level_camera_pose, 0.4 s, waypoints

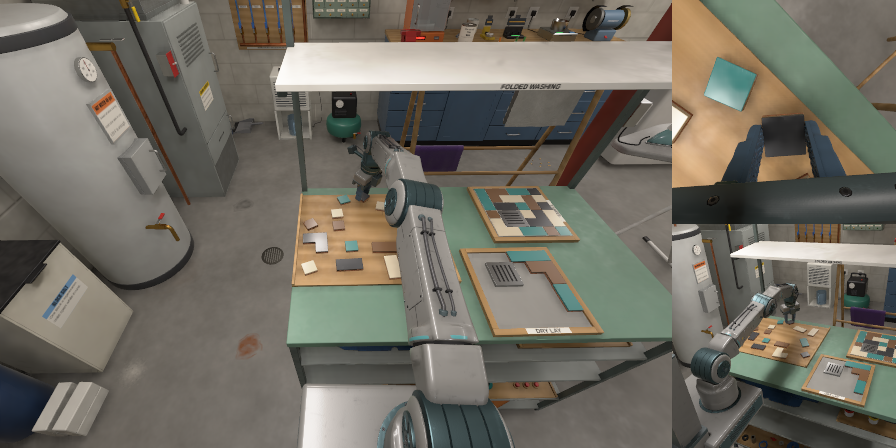R 96 679 800, -13 98 11, 64 0 77, 38. Base. Camera 717, 0 72 69, 100 0 0
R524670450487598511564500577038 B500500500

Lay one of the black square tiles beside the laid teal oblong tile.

R535664441487598511564500577000
